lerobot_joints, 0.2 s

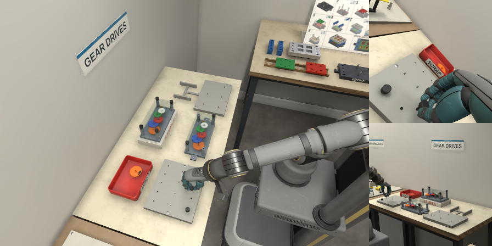R joints 55 -25 88 117 1 32 39, 408 249 66, 4 0 -100, 100 1 4, 7, tips 12 29 104, 20 49 106, 6 46 105. Torso joints 386. Base. Camera 317 586 791, 21 -62 -75, -95 -31 -1
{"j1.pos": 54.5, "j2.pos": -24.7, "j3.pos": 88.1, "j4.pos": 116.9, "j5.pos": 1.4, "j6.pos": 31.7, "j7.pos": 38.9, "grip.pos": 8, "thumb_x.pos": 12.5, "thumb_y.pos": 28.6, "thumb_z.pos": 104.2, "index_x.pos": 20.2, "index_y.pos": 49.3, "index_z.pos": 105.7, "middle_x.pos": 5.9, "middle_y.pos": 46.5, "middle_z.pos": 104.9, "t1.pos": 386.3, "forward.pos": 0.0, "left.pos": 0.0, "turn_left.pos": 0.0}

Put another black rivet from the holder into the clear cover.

{"j1.pos": 43.2, "j2.pos": -20.1, "j3.pos": 70.5, "j4.pos": 121.1, "j5.pos": -0.5, "j6.pos": 31.0, "j7.pos": 31.8, "grip.pos": 0, "thumb_x.pos": 14.4, "thumb_y.pos": 42.7, "thumb_z.pos": 99.2, "index_x.pos": 18.2, "index_y.pos": 40.2, "index_z.pos": 102.6, "middle_x.pos": 5.4, "middle_y.pos": 40.6, "middle_z.pos": 102.0, "t1.pos": 386.3, "forward.pos": 0.0, "left.pos": 0.0, "turn_left.pos": 0.0}
